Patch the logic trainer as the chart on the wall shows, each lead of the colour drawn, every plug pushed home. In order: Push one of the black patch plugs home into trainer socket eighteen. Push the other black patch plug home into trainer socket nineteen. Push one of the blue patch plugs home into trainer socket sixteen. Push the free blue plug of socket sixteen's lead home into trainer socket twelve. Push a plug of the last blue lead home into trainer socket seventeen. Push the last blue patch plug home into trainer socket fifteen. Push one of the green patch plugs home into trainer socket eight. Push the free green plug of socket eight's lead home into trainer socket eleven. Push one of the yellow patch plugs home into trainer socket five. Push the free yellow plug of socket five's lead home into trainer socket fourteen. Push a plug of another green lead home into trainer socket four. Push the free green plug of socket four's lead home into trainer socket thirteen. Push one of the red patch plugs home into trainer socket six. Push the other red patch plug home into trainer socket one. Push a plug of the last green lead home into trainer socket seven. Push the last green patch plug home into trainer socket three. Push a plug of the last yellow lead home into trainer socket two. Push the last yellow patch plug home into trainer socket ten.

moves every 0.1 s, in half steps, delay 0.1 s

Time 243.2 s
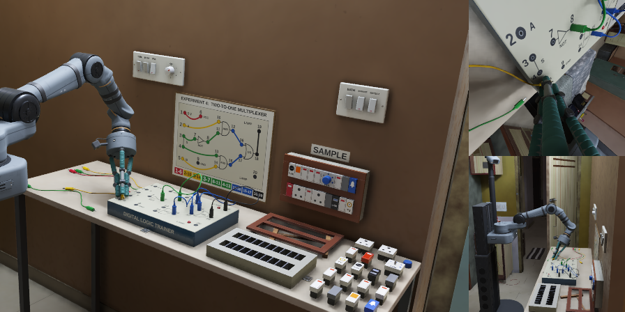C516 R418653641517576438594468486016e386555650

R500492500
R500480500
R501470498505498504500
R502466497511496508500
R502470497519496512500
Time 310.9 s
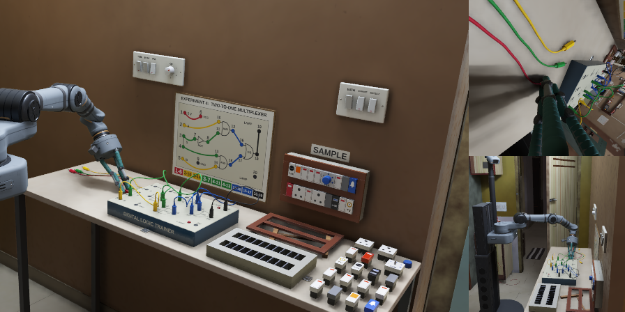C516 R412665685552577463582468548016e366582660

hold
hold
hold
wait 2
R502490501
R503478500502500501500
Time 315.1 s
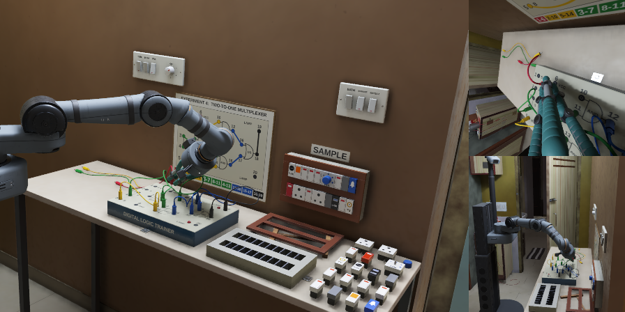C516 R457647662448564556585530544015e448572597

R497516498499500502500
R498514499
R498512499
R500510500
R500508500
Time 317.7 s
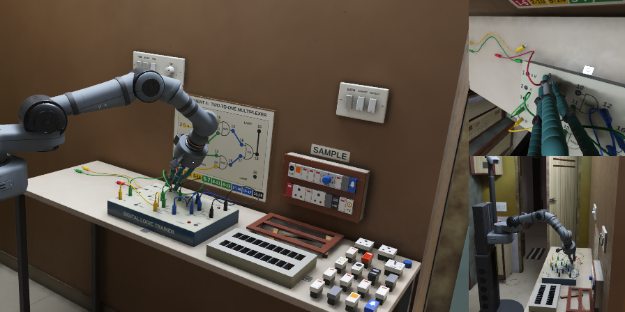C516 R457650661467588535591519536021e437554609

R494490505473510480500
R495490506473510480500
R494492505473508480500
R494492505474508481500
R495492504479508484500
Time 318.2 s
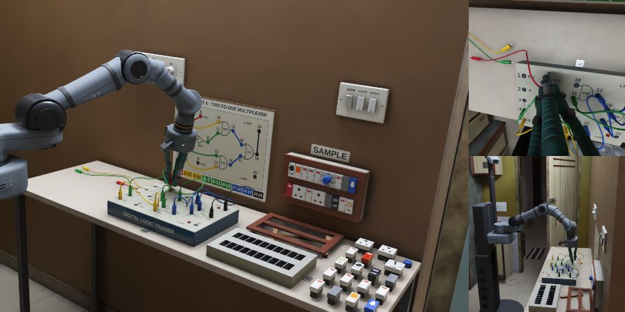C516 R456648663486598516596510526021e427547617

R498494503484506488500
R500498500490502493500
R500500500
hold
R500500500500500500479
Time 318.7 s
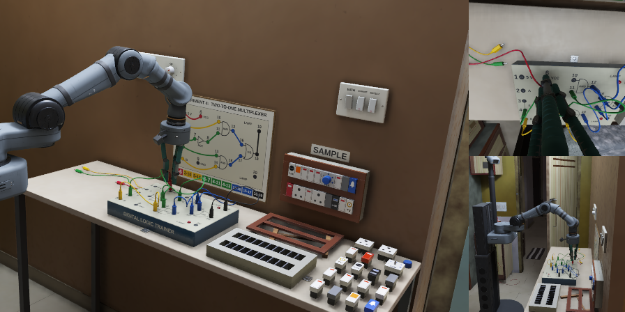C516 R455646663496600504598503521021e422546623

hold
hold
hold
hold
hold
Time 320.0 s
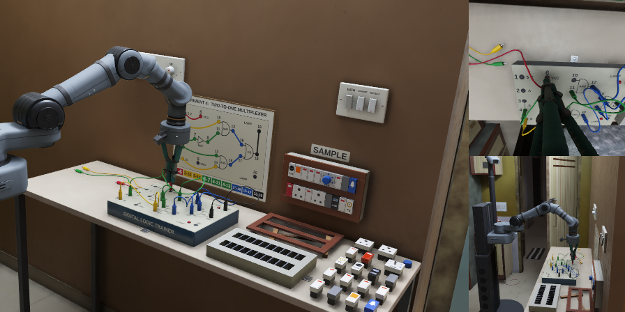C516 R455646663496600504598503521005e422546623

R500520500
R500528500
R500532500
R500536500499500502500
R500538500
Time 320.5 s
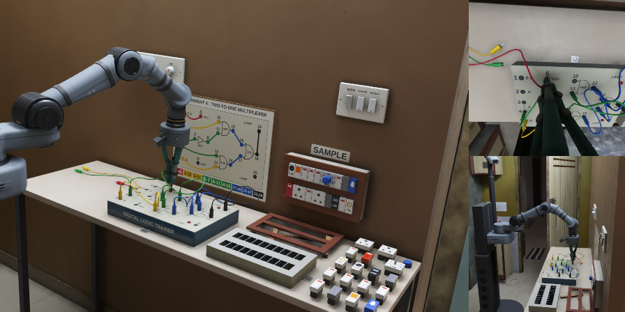C516 R455648663496600505598503521005e422547623

R500546500
R500552500
hold
hold
hold
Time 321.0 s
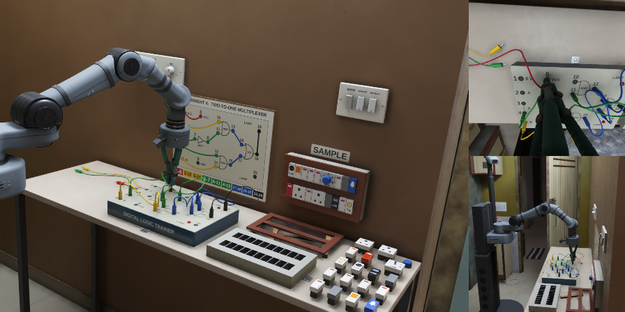C516 R455648663496600506598503521006e422547623

R500526500
R500510500496500502516
R500504500
R500502500
hold
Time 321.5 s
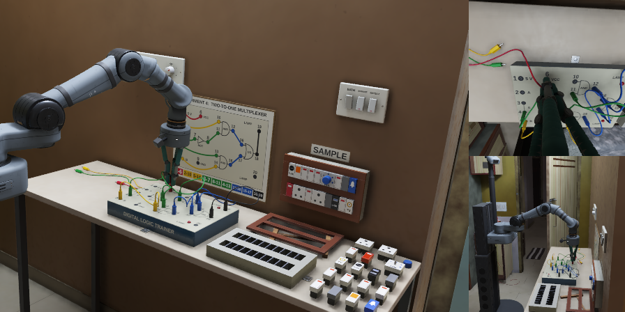C516 R455648663495600504598504521020e422547623

R500502500
hold
R500498500
R501490498
R504480495500500500503
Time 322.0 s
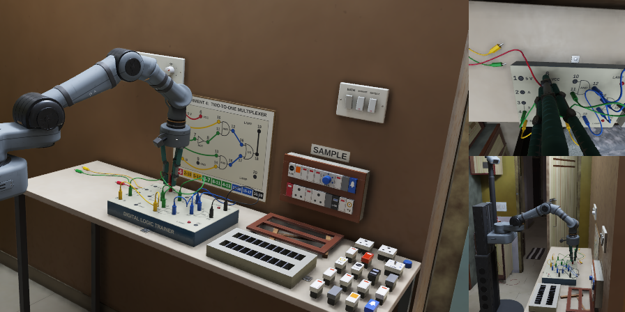C516 R455648663495600504598504521022e422547623

R506466495500500500503
R505454496
R498436503500502503500
R484424511501506506500
R468432526502514514500
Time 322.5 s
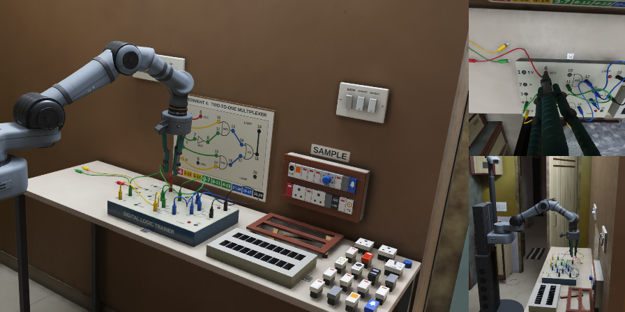C516 R455633663494600505598505519025e420540620

R452454537502522521500
R446484542501526526500
R444506545502528527500
R442518547502528527500
R442522547502528527500
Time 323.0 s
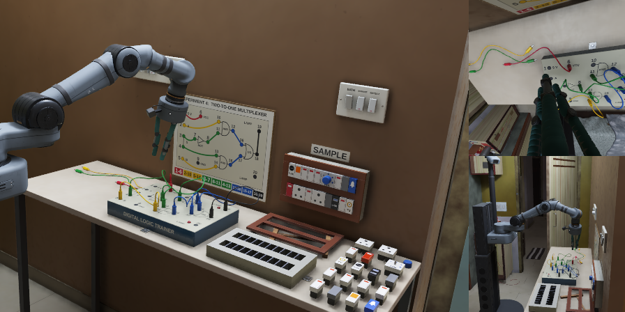C516 R441628675474596511596527496025e420546625

R441528548502528527500
R441536548504528525500
R440542550504528525500
R438546549504528525500
R439554552504528525500
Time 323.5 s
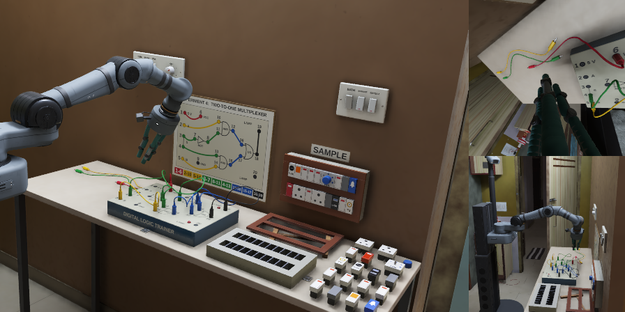C516 R424638688456587522583549473025e419555631

R440560550504528525500
R450562543504524521500
R463558532504518515500
R476542519502512511500
R487528510501508506500
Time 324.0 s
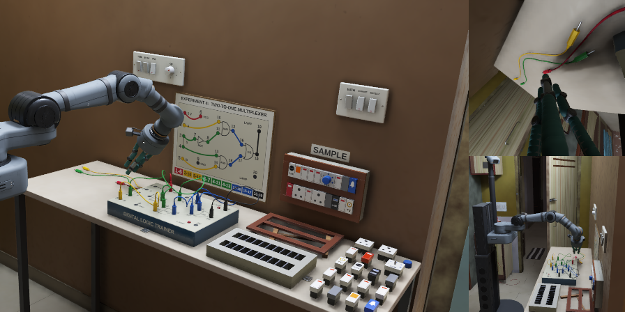C516 R411653698446577533566563459025e418567635

R496514505
R499504502500502500500
hold
hold
R493504502
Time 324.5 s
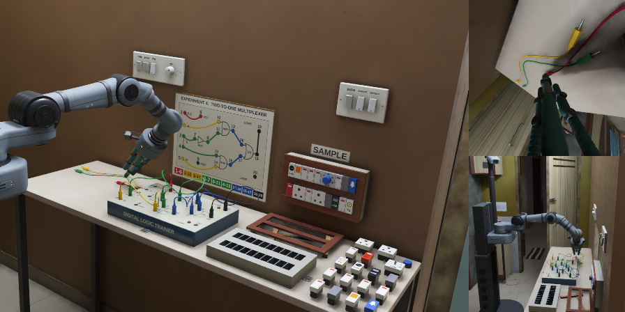C516 R411655699446577534564564458025e418568635

R485510506498500496500
R476518512496500492500
R466524515494500491500
R469526514496500492500
R480524510496500495500
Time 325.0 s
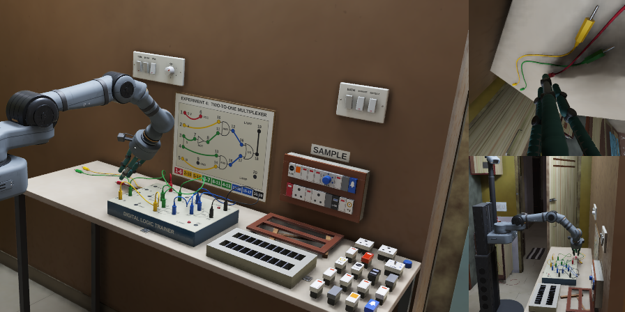C516 R404660702450581531568559456025e412567640

R491522506498500496500
R496522502
R497520500
R499514502
R500508500
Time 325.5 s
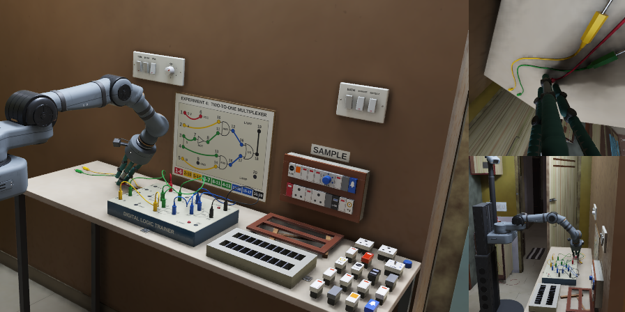C516 R403665703452582531569557456025e411570642

hold
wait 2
R500502500500500500475
R502502501
hold
hold
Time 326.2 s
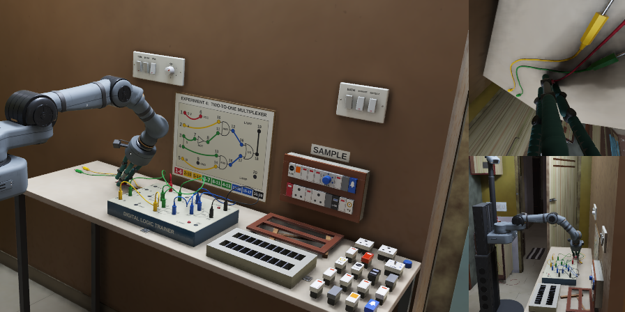C516 R403666703452582531569557456018e411571641

hold
hold
hold
hold
hold
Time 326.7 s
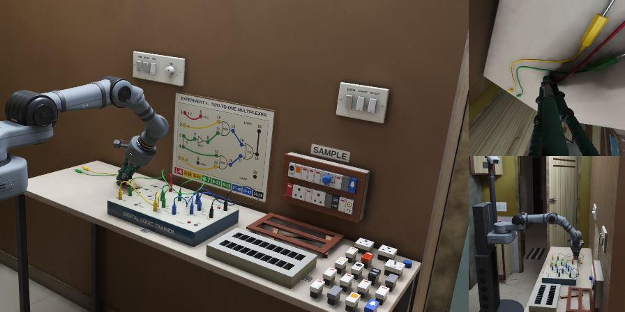C516 R403666703452582531569557456015e411571641

hold
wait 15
R500490500
R500478500498500499500
R502466497496500495500
R504460495494498488500
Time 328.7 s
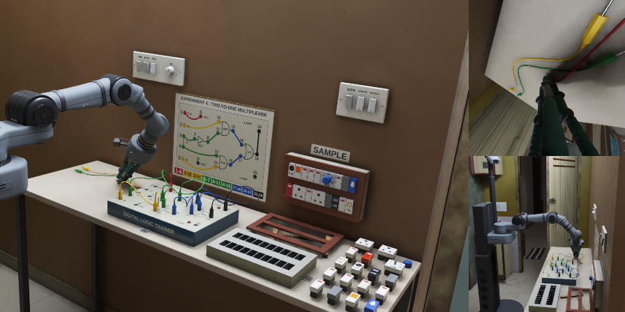C516 R403663703453583530569556455014e410566641

R509456492488496479500
R510458490486494472500
R514460488484494468500
R516460485482494467500
R522462481482494467500
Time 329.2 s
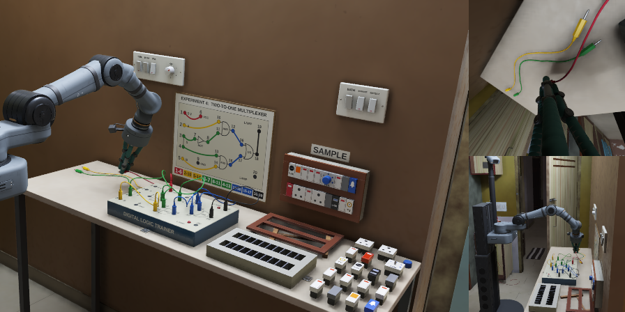C516 R407651700472594519582534453014e400550643

R523466480482494467500
R526470479484494465500
R527472478484494465500
R529474474482494467500
R532478471482494467500
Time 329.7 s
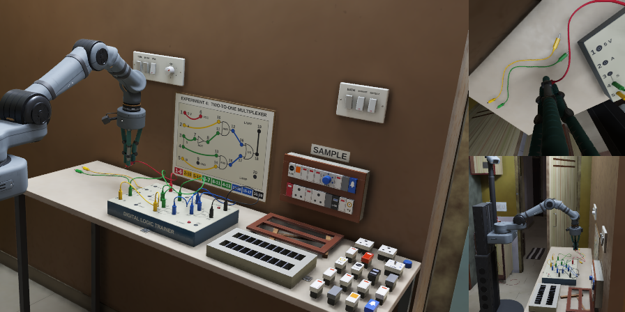C516 R413642695502600504589500455014e389542644

R534480471484494465500
R536482469482496464500
R536482469482496464500
R537482468484494465500
R537482468484494465500
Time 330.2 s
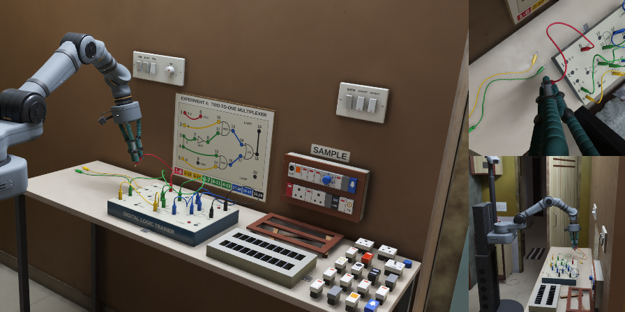C516 R422637687530595492587469461014e381540645

R537482468484496465500
R537482470482496464500
R536482469482494464500
R534486471484494465500
R532496471486496469500
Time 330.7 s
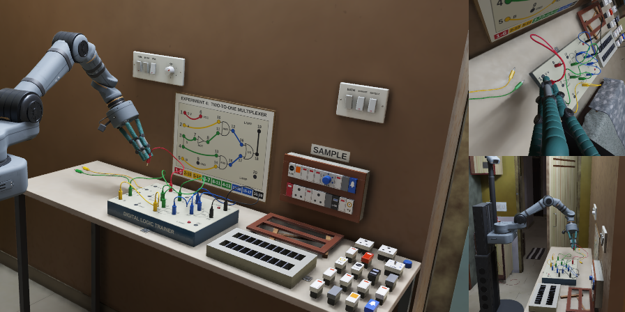C516 R432632679558579481574439473014e375540647

R524524478488498476500
R515548486492498484500
R509560494496498492500
R502560497
R501546498
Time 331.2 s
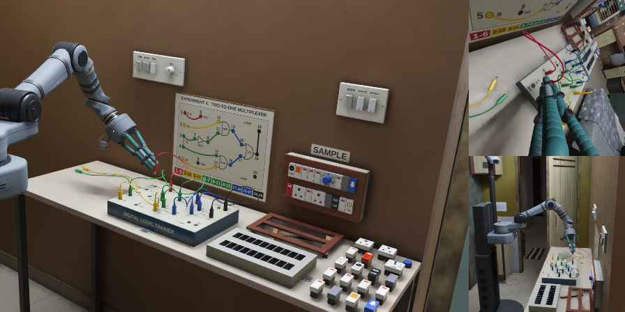C516 R437641674573564476561423481014e373552654

R500528500
R500512500
R500504500
hold
hold
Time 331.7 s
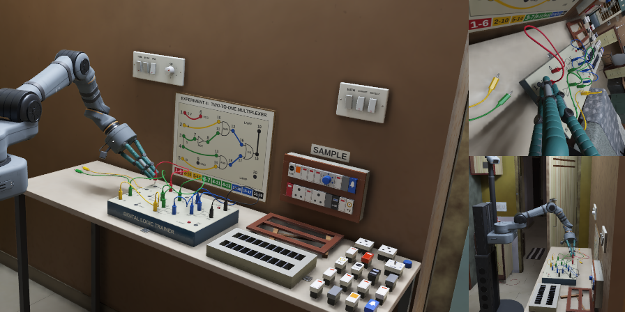C516 R437647674573565477562424481014e374554655

R500506500500500497500
R502512501
R502514501498498499500
R500514500
R500512500500500500500
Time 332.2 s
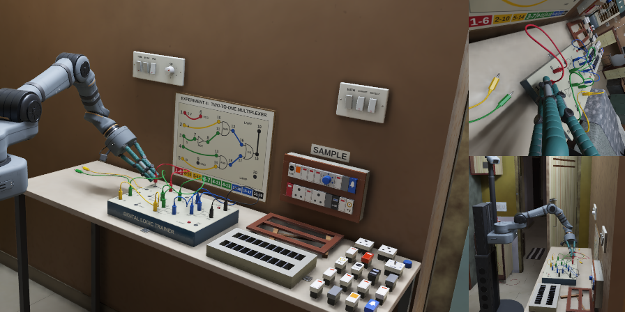C516 R437649674573564476561423482014e374557656

R500510500
hold
hold
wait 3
R500504500500500503500
R500506500501500508500
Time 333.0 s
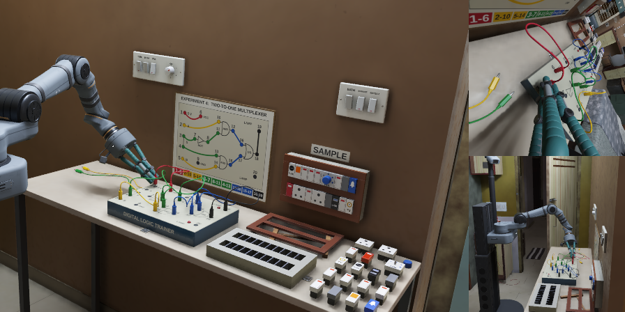C516 R437650674574563477561423482014e374558656

R500506500505500516500
R500506500506500522500
R500508500506500525500
R500508500508500523500
R499508502507500520500
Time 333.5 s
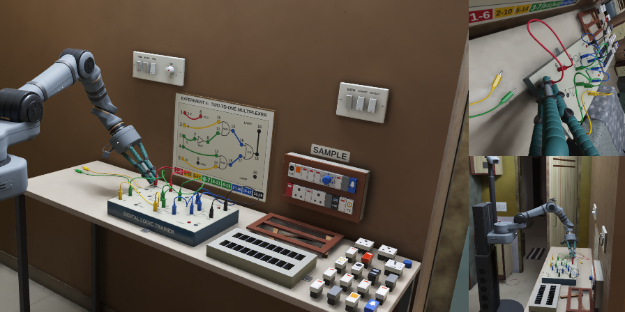C516 R438651674562576480573435478015e380551652

R499508502505500514500
R496508502501500508500
R496510502
R497506500
R499502502500498503510
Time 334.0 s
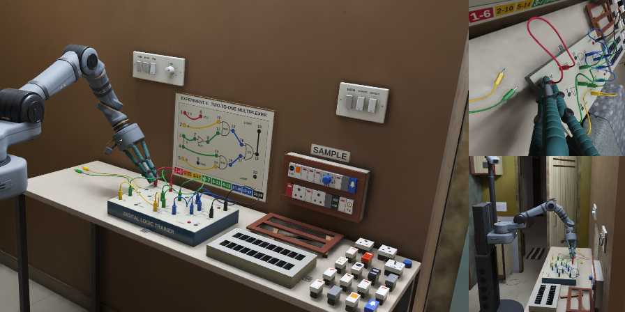C516 R438651674557580481576440476015e382549650

R499500502501500508506
R499498502505500514500
R503494500507500520500
R502494497508500529500
R506492499510500533500
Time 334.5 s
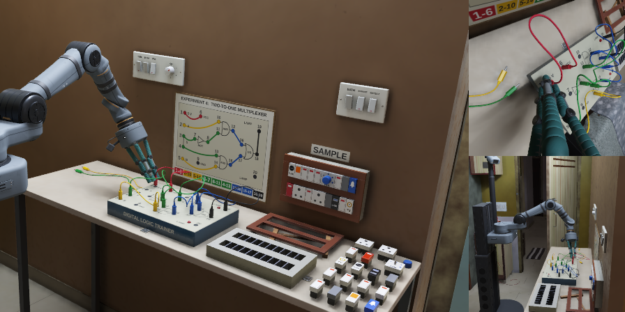C516 R438650674545588485584453474021e387545646

R507492498512500534500
R507492498512502534500
R507490498511502536500
R507490498509500534500
R507492498512500531500
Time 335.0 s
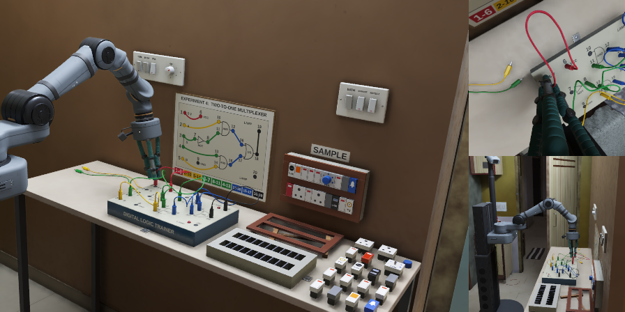C516 R439647673515599494594484470021e401542637

R504492498510500527500
R504494498507500520500
R502498501504500511500
R500500500
hold
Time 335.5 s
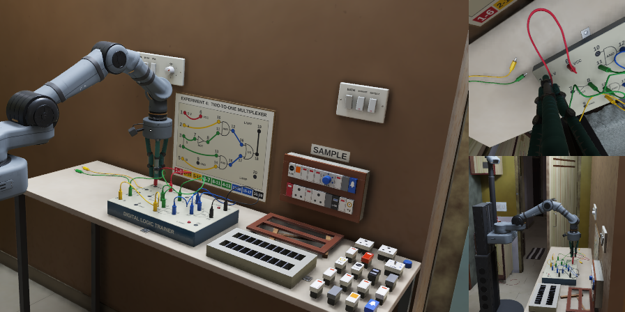C516 R440646673500600500595500470021e409543633

R500500500500500500479
hold
hold
hold
hold
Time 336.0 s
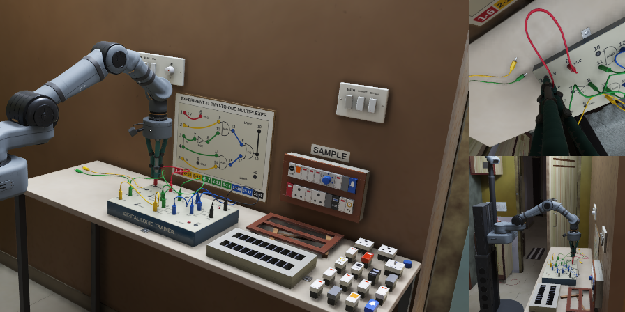C516 R440646673500600500595500470006e409544633

hold
hold
hold
hold
hold
R498502499
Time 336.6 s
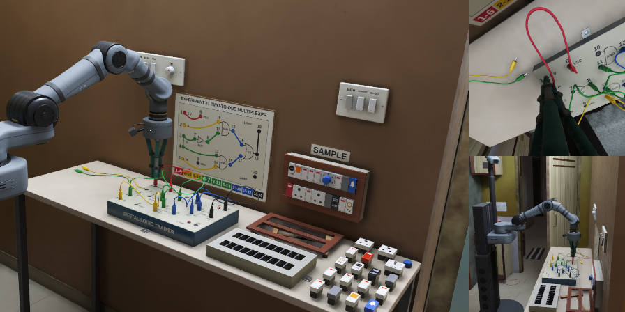C516 R440646673500600500595500470005e409544633

hold
R500504500
R500512500
R500518500
R500526500
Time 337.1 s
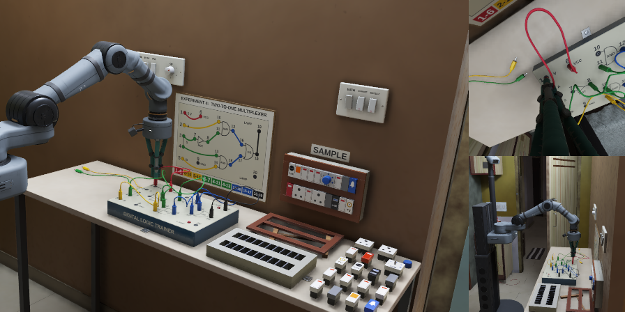C516 R440646673500600500595500470005e409544633

R500532500
R500534500
R500538500
R500544500
R500550500
